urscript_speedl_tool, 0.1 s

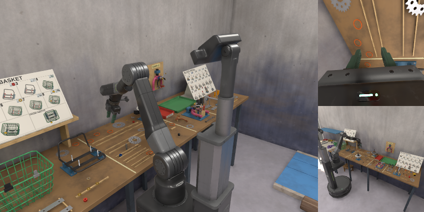R -324 657 1400, -28 95 16, 59 30 -75, 52. Base. Camera 812, 0 38 93, 100 1 0

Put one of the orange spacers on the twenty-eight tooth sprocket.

speedl(in_tool([-0.206, -0.076, 0.161, -0.59, -0.05, 0.00]), a=5)
rq_move(135)
set_base([0.000, 0.000, 0.00])
